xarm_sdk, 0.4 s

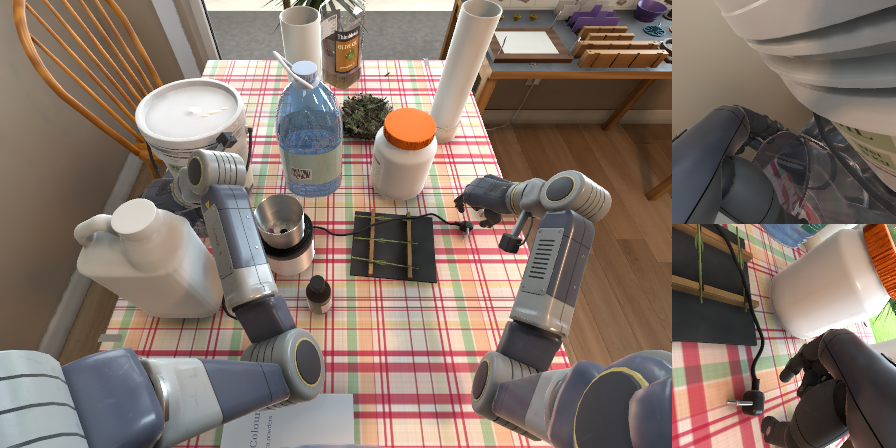R 502 -302 65, 18 -17 -97, 70 72 0, 24, tips 15 20 124, 15 74 125, 6 43 74, -10 40 66, -21 40 59. L 481 325 103, 5 18 -98, -20 -96 -19, 96, tips 15 12 123, 21 -105 124, 4 -103 126, -13 -101 122, -28 -99 105. Base. Head 0 57. Camera 103 0 657, 54 0 -84, 0 -100 0
right.set_servo_cartesian([502.4, -301.5, 64.8, 179.7, 14.2, 135.6])
right.set_gripper_position(212)
right.move_thumb(15.1, 19.7, 123.8)
right.move_index(15.2, 74.2, 125.4)
right.move_middle(6.2, 43.3, 73.9)
right.move_ring(-9.9, 40.1, 65.9)
right.move_little(-21.0, 39.5, 59.1)
left.set_servo_cartesian([480.8, 325.2, 102.7, -169.1, -0.7, -12.1])
left.set_gripper_position(850)
left.move_thumb(14.9, 11.7, 122.7)
left.move_index(21.4, -105.2, 124.3)
left.move_middle(3.5, -102.8, 125.9)
left.move_ring(-12.7, -101.0, 121.8)
left.move_little(-27.8, -99.2, 105.1)
base.move(0.0, 0.0, 0.0)
head.move(0.1, 57.4)

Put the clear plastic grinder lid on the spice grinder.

right.set_servo_cartesian([502.2, -301.8, 64.8, 179.7, 14.2, 135.6])
right.set_gripper_position(213)
right.move_thumb(15.2, 19.8, 123.8)
right.move_index(15.2, 74.7, 125.3)
right.move_middle(6.2, 43.4, 74.1)
right.move_ring(-9.9, 40.0, 65.9)
right.move_little(-20.7, 39.6, 59.1)
left.set_servo_cartesian([482.1, 325.0, 113.7, -169.0, -0.7, -12.1])
left.set_gripper_position(756)
left.move_thumb(14.5, -31.0, 124.8)
left.move_index(20.4, -83.9, 129.1)
left.move_middle(4.0, -90.3, 125.9)
left.move_ring(-12.0, -95.2, 122.5)
left.move_little(-27.8, -99.7, 104.9)
head.move(-0.1, 57.3)
